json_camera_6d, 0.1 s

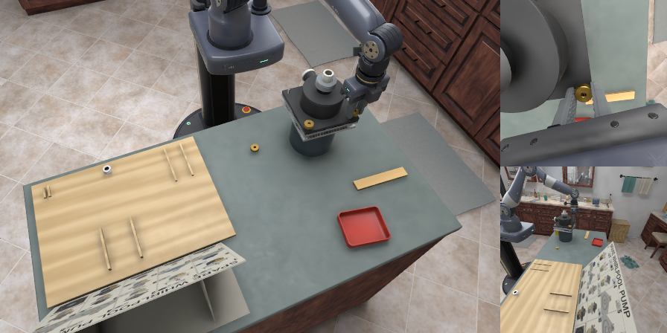R 285 -151 1006, -3 55 83, 89 -37 28, 25. Base. Camera 1782, 3 -55 -83
{"arm": {"position": [0.285, -0.151, 1.006], "rotation": [-0.462, -0.747, 0.478, 0.886, -0.367, 0.282], "gripper": 0.025}, "base": [0.000, 0.000, 0.000]}

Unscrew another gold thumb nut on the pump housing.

{"arm": {"position": [0.285, -0.153, 1.003], "rotation": [-0.460, -0.748, 0.478, 0.887, -0.365, 0.282], "gripper": 0.000}, "base": [0.000, 0.000, 0.000]}
